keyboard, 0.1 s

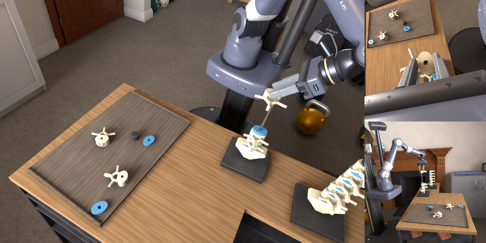R 293 400 516, -61 73 30, 45 1 90, 33. Base. Camera 716, 7 73 68, 100 -9 0

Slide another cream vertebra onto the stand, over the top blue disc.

> d2 f3 x33
